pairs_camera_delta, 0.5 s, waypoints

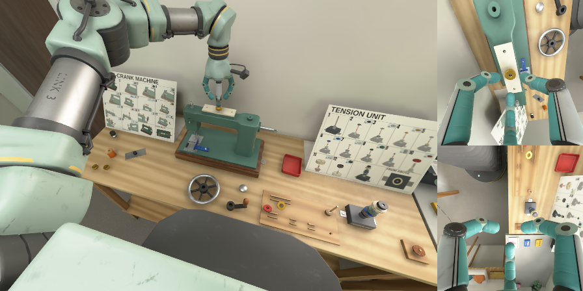R 411 112 291, 0 63 78, 72 -54 43, 40, tips 0 -28 133, 24 14 133, -24 14 133. L 0 -171 629, 0 63 77, 1 77 -63, 40, tips 0 28 147, 24 -14 146, -24 -14 146. Base. Head 16 51. Camera 694, 0 -63 -77

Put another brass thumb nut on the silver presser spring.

R: position x=+0 y=+0 z=+0 rotation rx=+0.0 ry=+0.1 rz=+0.0 grip=+1 thumb thumb_x=+0 thumb_y=+0 thumb_z=+0 index index_x=+0 index_y=+0 index_z=+0 middle middle_x=+0 middle_y=+0 middle_z=-1 | L: position x=-37 y=-2 z=-9 rotation rx=+0.0 ry=-2.3 rz=-2.7 grip=-6 thumb thumb_x=+0 thumb_y=-2 thumb_z=+0 index index_x=-2 index_y=+1 index_z=+0 middle middle_x=+2 middle_y=+1 middle_z=+0 | base forward=+0 left=+0 turn_left=+0.0
